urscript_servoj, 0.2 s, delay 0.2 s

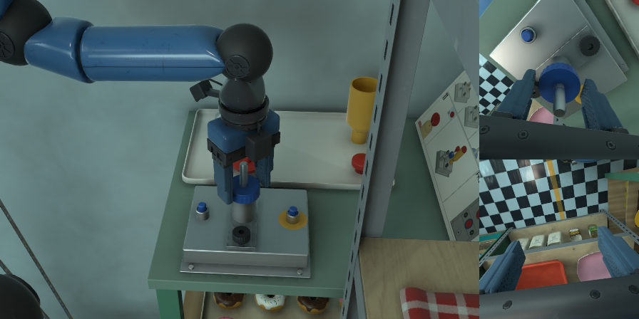R joints 20 -12 119 0 -107 -20, 341 -310 161, 0 0 -100, 0 100 0, 94. L joints -8 4 92 0 -96 -43, 461 164 105, 0 0 -100, 77 64 0, 59. Torso joints 845. Base. Camera 518 -504 682, -7 78 -62, 100 9 -1
servoj([0.3482, -0.2034, 2.0744, 0.0002, -1.8708, -0.3478]) # right
rq_move(0) # right
servoj([-0.1363, 0.0773, 1.6049, -0.0024, -1.6836, -0.7435]) # left
rq_move(94) # left
set_torso([0.845])
set_base([0.000, 0.000, 0.0000])

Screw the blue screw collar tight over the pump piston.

servoj([-0.1384, 0.0708, 1.6119, -0.0050, -1.6777, 0.2135]) # left
set_base([0.000, 0.000, 0.0004])
